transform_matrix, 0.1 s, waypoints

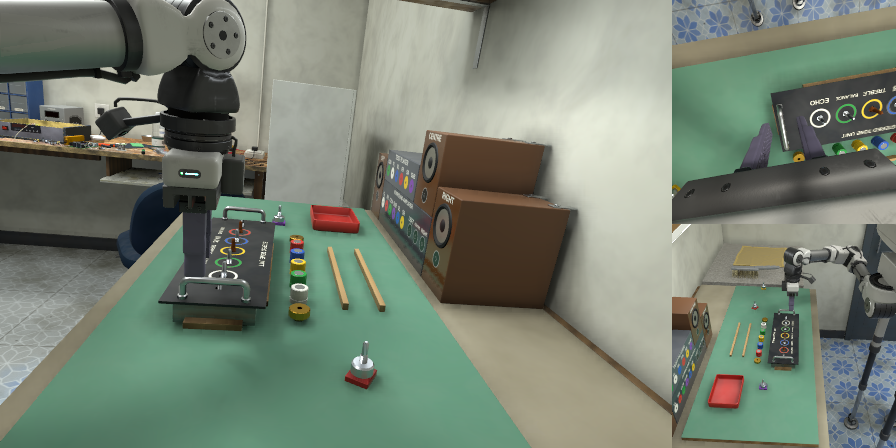R 568 -174 98, 2 7 -100, 10 99 7, 35. Base. Camera 579 -616 272, 29 92 -27, 95 -27 12
matrix: -0.995 0.101 0.017 0.568 0.102 0.992 0.069 -0.174 -0.009 0.071 -0.997 0.098; gripper: 0.035
base: 0.000 0.000 0.000

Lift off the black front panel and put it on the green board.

matrix: -0.987 0.158 0.009 0.554 0.158 0.985 0.072 -0.174 0.003 0.072 -0.997 0.100
base: -0.001 0.000 0.000
